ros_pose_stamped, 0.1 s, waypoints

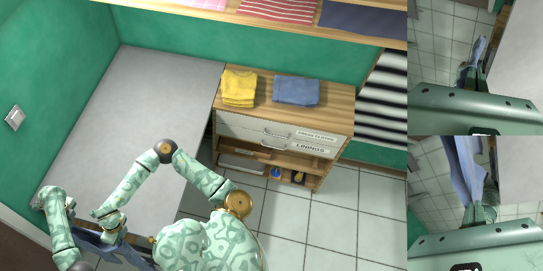R 418 46 215, -3 13 -99, 26 -95 -14, 3. L 626 96 213, -3 13 -99, 26 -96 -14, 2. Base. Camera -69 166 1501, 29 -45 -84, -86 -51 -2
right_pose: {position: {x: 0.4182, y: 0.0459, z: 0.2150}, orientation: {x: -0.989, y: -0.134, z: 0.006, w: 0.069}}
right_gripper: {position: 0.0032}
left_pose: {position: {x: 0.6259, y: 0.0960, z: 0.2135}, orientation: {x: -0.989, y: -0.130, z: 0.009, w: 0.067}}
left_gripper: {position: 0.0022}
base: {forward: 0.0000, left: 0.0000, turn_left: 0.000}

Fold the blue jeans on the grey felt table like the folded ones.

right_pose: {position: {x: 0.4180, y: 0.0441, z: 0.2156}, orientation: {x: -0.989, y: -0.133, z: 0.007, w: 0.070}}
right_gripper: {position: 0.0000}
left_pose: {position: {x: 0.6261, y: 0.0942, z: 0.2134}, orientation: {x: -0.989, y: -0.129, z: 0.008, w: 0.067}}
base: {forward: 0.0039, left: -0.0151, turn_left: 0.000}
